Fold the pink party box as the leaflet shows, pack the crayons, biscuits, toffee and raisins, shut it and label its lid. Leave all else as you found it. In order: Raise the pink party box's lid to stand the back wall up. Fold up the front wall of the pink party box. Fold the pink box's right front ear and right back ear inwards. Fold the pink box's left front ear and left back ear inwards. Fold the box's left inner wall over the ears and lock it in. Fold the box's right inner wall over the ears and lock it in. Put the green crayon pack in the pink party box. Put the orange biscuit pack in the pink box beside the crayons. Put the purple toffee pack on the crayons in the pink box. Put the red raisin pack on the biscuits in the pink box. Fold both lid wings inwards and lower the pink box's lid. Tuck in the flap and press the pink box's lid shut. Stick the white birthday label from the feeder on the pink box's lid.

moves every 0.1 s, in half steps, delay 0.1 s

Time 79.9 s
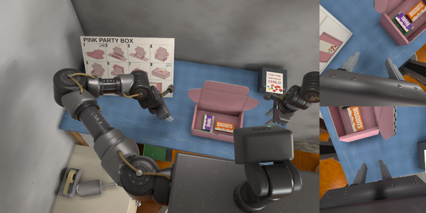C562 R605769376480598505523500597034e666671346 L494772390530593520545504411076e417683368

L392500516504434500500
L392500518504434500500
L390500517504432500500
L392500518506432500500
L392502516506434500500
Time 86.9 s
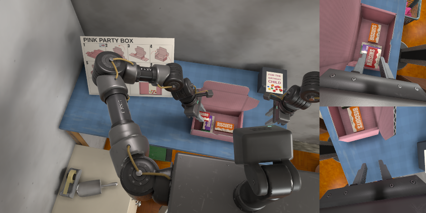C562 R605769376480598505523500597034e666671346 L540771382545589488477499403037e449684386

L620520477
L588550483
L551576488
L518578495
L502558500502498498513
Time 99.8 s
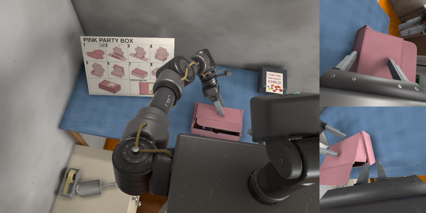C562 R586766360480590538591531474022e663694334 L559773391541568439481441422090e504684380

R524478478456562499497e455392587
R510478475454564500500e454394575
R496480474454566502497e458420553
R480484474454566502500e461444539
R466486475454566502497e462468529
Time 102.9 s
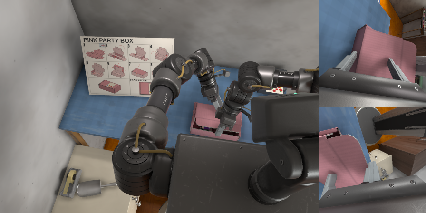C562 R547758356474589464481458411000e620676363 L557773391542568440482441421090e501683381

R500538498514500497500 L500500494496500500500
R500542500516500497500 L500500494494500502500
R502546504516500495500 L501500492492500501500
R501546508514502495500 L501500490492502501500
R503544514516502495500 L501500488492502501500
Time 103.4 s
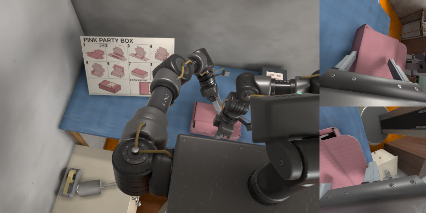C562 R547767353476593473481469407000e619682361 L557772391543567440483440422093e502683381

R505538518522502496500 L501500488490502501500
R508530529529502494500 L501500488490500501507
R511526539535502493500 L501500486490502501500
R513522545539502491500e490496503 L501502484
R512508551539502491500
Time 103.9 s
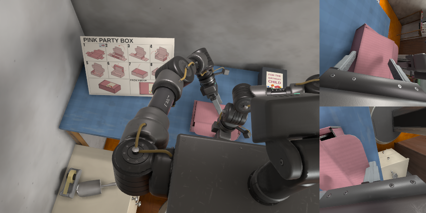C562 R547776356480598492480488403000e618686360 L557772392543567439483439422094e504684380

R509494545535500493500 L501500488494500502500
R507490539529500494500
R506494529520500496500 L499502490502500500500
R504496520 L499510488514500497510
R503498512506502500500 L499516486527502494500
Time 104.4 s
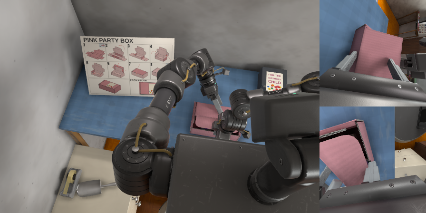C562 R549776365486597518480515403000e615684361 L557772391542565437484437424090e504684379

L497522484535502493500
R499494508 L497526484537502493500
R498494502 L499520490539502493489
R497494492 L500516494537502493500e436500503
R496488480508500499500 L498518496537500493500e442508501
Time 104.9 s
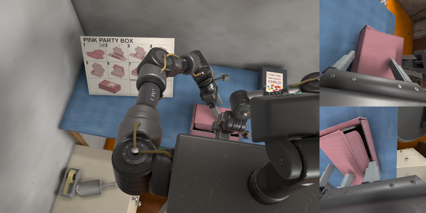C562 R549777365486597520479517404000e615685361 L557774389546577455480460411101e487679385

R492482469514500497500 L498518500535500493500e448506498
R492488473512500497500 L500512500531500492500e460502499
L500510498527500494500
L500508498520500496500
L500508500512500497500
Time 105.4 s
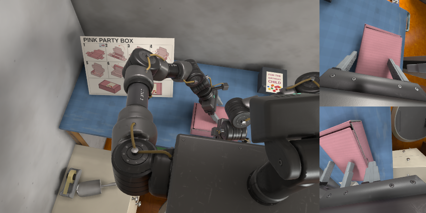C562 R548774360488596527479524405000e611685361 L557777388551583478479487403090e476680385

L500506500506500498500
hold
hold
R527492494501474514500 L502482504505502512500
R555484490502448528500 L503464510510502525460
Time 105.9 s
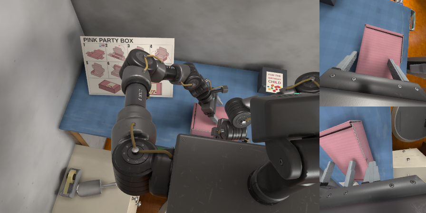C562 R548774361488596527479524405000e611685361 L557778388552583482479493403090e474681385

R579478494509448533500 L514456521512502531460
R582478502520464532500e682500426 L522462528512502531460
R581478516534498521500e647520411 L521470538514502531460
R576478532547532510500e619560389 L517476543514502531460
R564486529542542501500e586586380 L511484537510500525460
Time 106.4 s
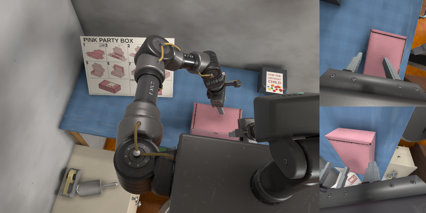C562 R565770361460586532502535406000e653685347 L560770394530595491478497402053e489668388

R556492524532536498500e555590386 L508490525505500516461
R546492524526530500500e528586394 L507494517503500510500
R542494523526528500500e506588400 L507494517503500510500
R544492526528530500500e481592404 L505494512503500508500
R548494528530532500500e461598405
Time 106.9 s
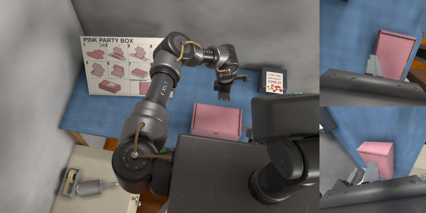C562 R578767368474572565475560424000e666706321 L562767401515599496478499402000e503663386

R554496530532536499500e447596408
R557498535534534497526e448576428
R572502548537522487500e479532460 L500500502
R589506567542506475500e511496491
R598512582541494467500
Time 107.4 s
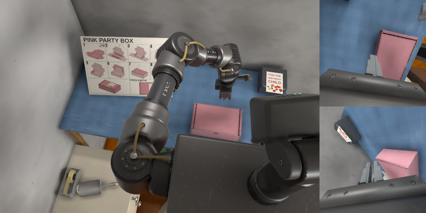C562 R592766376494551586461578451016e657723303 L562766402514599497478500402000e505663385

R596516586537486465500
R591518587535484465500
R584522585533484466500
R562528579524490476500e481498533
R539530567511494489500
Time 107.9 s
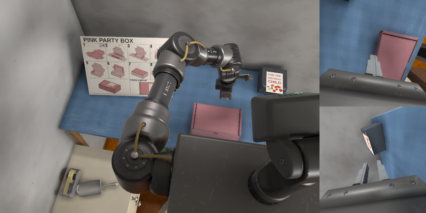C562 R616770398496521598491597478026e662718306 L563766402514599497478500402000e505663385

R517522543
hold
hold
hold
hold
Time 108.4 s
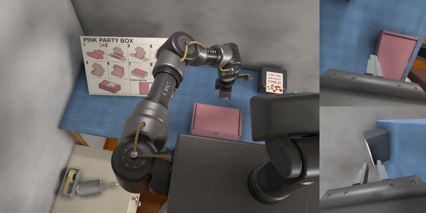C562 R621774408494517598496598483026e658719311 L563766402514599497478500402000e505663385

R504504520
R509506541
R510504547
R509502537500502498474
R504500520
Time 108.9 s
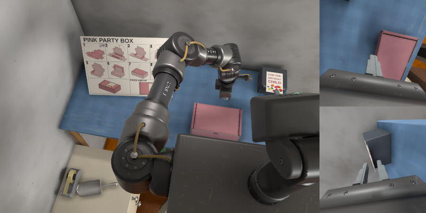C562 R623775414494517598496598483026e656719314 L563766402514599497478500402000e505663385

hold
hold
hold
hold
R500504496
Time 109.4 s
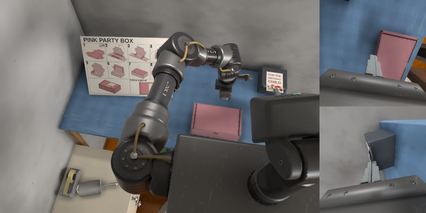C562 R623774417495516599497599484000e654719315 L563766402514599497478500402000e505663385

R497482488
R494456473
R488428449
R479416436e560462479
R449436434
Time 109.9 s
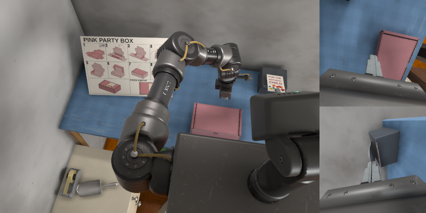C562 R622766412495517598497598483000e662715312 L563767402514599496478499402000e505663385

R417468437500498500500
R392492439
R388500443
R384504443e420572466
R386504443e412576443
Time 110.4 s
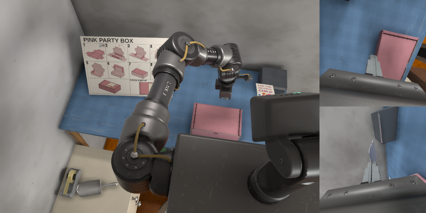C562 R602758395494518598497598482000e658720308 L563766402514599496478499402000e505663385

R388506443e405574430
R388506443502498500500e399566428
R388506443e396558424
R392504443e395546430
R402504448e401532436
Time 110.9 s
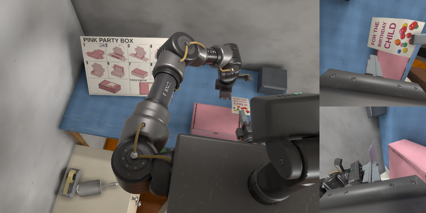C562 R573760381493517598497598483000e634738292 L563766402514599497478500402000e505663385

R419504460e420520452
R452502476
hold
R500500500
hold
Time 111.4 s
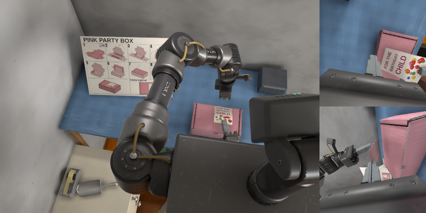C562 R556760372493517598497599483000e617743282 L562766402514599497478500402000e505663385

R500506498 L498502494
R500532496 L491512465502498500500
R500560496500500502500 L485526441502496500500
R500564498 L485544441500496500500
R500552500 L491552459
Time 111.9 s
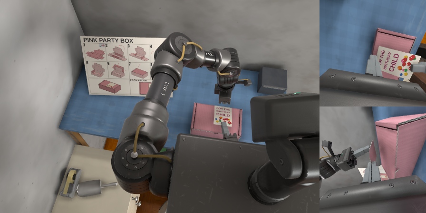C562 R556766372493517598497598483000e616743281 L561769396514599498480500402000e503664386

R500532502 L496544480
L499528492
R500502500 L500516500
R500500500500498500513 L500512500
hold
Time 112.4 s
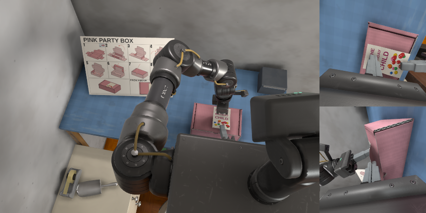C562 R556774372493517598496598483000e614743280 L560778390514599497480500402000e502671385

hold
hold
R500500498
R497496484
R493492465
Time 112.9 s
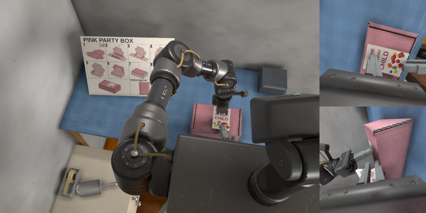C562 R556774372492517598496598483013e614743280 L560778390514599498481500402000e502671384

R488492443
R493490431 L500508498
R521480431e527496438 L498496496
R557466440500502500527e559490438 L497484486
R582462448 L495482465
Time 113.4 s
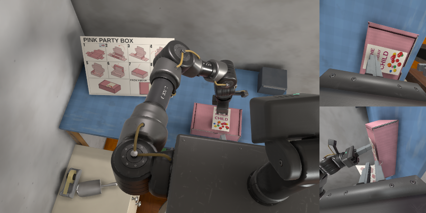C562 R556771357492517598496598483013e616743269 L560778390513599498480500402000e502671385

R590462455e590476451 L490492445
R595464463e590468449 L491506457
R597466469 L496514480
R590470477 L498518496
R576476482 L500516500
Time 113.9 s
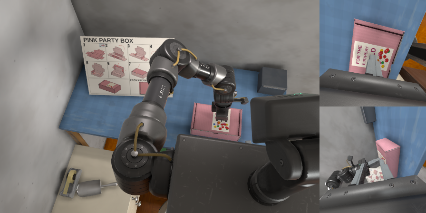C562 R578762346493517598496598482040e639737256 L558777381514599498480500402000e499671385

R545486489 L500510500
hold
L500494498
L499482490
L494480469
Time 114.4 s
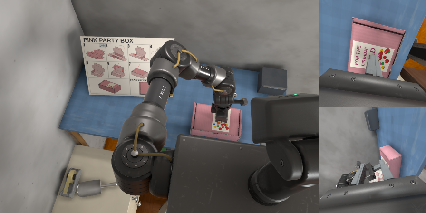C562 R589758343493517598496598483040e649732254 L558778381513599497480500402000e500672385

L490490447
L491506455
L496516480
L498520496
L500516502
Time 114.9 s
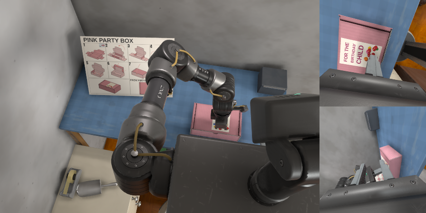C562 R589758343493517598496598483040e648732254 L556777373514599498480500402000e498672385

L500512500
hold
hold
hold
L500508500
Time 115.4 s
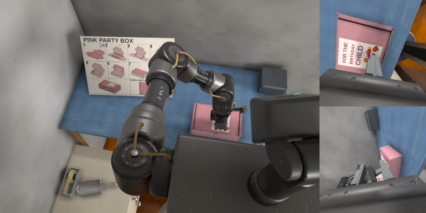C562 R589758343493517598496598483040e648732254 L556779373514599498481500402000e498673385

hold
L496492500
L492462501
L470438504500500500540
L435434505
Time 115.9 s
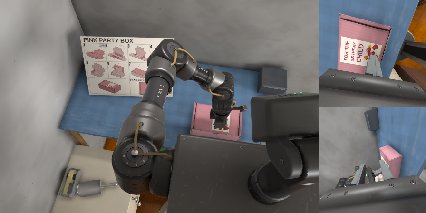C562 R589758344493517598496598483040e648732254 L555774373514599497480500402000e497671386

L405446505
L391454508e397452514
L389462509e395456506
L391464510e388458499
L391464507e386460491
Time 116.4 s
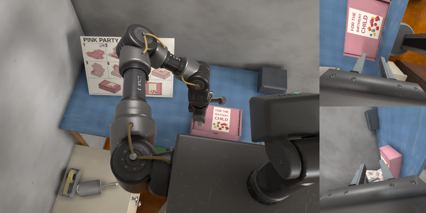C562 R589758344493517598496598483040e648732254 L530761375514599498480501402040e475658390

L389464507e387464481
L399468506e395466478
L415472505e414472475
R500500500 L442482503e441480481
L474492502
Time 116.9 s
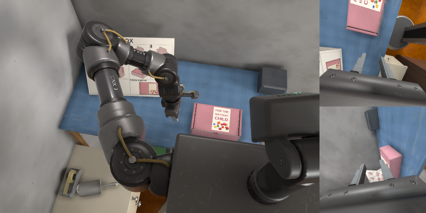C562 R588758343493517598496598483040e648732254 L505752376514599498480500402040e447649385

hold
hold
hold
hold
hold
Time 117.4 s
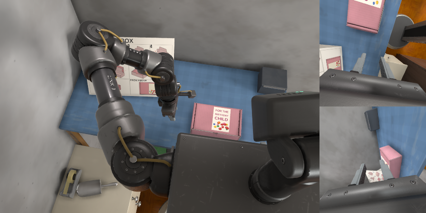C562 R589758344493517598496598483040e648731254 L504752377513599497480500402040e444648384

hold
hold
hold
hold
hold
hold
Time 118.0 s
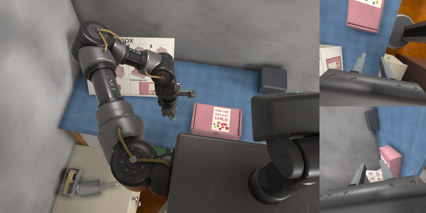C562 R589758344493517598496598483040e648731254 L504752377513599497480500402040e444648384

hold
hold
hold
hold
hold
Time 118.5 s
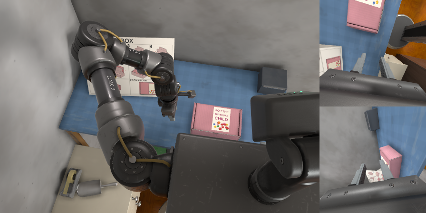C562 R589758344493517598496598483040e648731254 L504752377513599497480500402040e444648384

done
